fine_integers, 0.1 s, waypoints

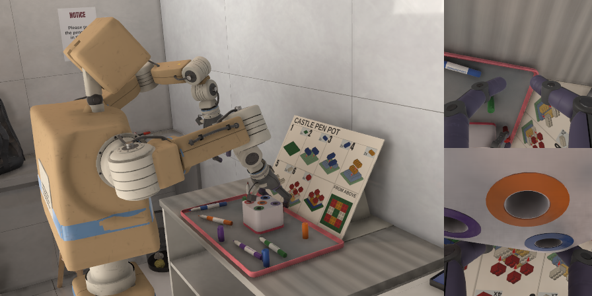R 543 27 852, 53 19 -83, -35 94 0, 29, tips 0 -23 146, 0 23 147. L 481 271 956, 22 0 -98, 92 32 20, 25, tips 0 21 146, 0 -20 146. Base. Camera -198 -1173 1439, 41 87 -27, 89 -44 -7
54310,2726,85213,-4502,25087,1357,2946,0,-2320,14586,0,2286,14684,48090,27064,95579,17230,24055,1877,2514,0,2134,14600,0,-2041,14647,0,0,0

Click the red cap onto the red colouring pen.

54302,2710,84596,-4500,25118,1394,2912,0,-2368,14605,0,2391,14686,48052,27016,95583,17299,23996,1772,2444,0,2141,14599,0,-2003,14655,24,38,2
